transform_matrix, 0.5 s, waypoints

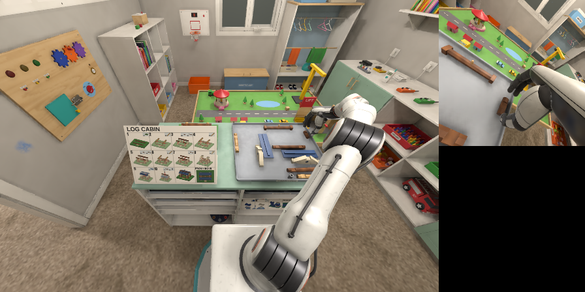R 729 -424 68, 0 0 -100, 100 -2 0, 64, tips 22 24 177, 34 108 178, 9 109 178, -14 57 94, -30 55 85. Base. Head 0 48. Camera 21 155 692, 67 0 -74, 0 -100 0
matrix: 0.020 1.000 -0.002 0.729 1.000 -0.020 -0.002 -0.424 -0.002 -0.001 -1.000 0.068; gripper: 0.064; thumb: 0.022 0.024 0.177; index: 0.034 0.108 0.178; middle: 0.009 0.109 0.178; ring: -0.014 0.057 0.094; little: -0.030 0.055 0.085
base: 0.000 0.000 0.000
head: 0.001 0.837

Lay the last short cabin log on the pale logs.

matrix: 0.020 1.000 -0.002 0.729 1.000 -0.020 -0.001 -0.423 -0.001 -0.002 -1.000 0.032; gripper: 0.063
head: -0.001 0.836
